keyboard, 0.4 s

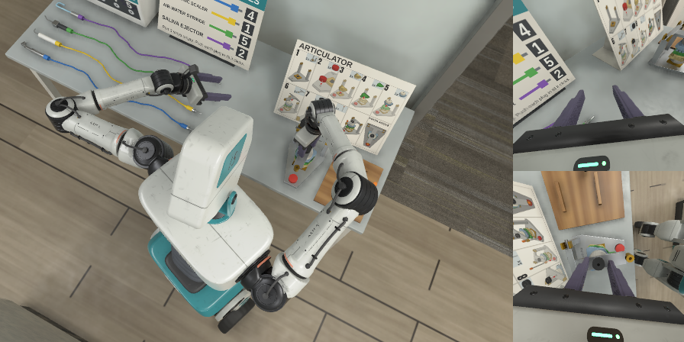R 232 1289 583, 0 100 0, -72 0 -70, 45. L -58 1299 814, 69 64 33, 43 0 -90, 68. Base. Camera 1426, 5 93 36, 100 -5 0

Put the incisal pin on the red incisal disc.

R> d3 r18 s2 q2 x3
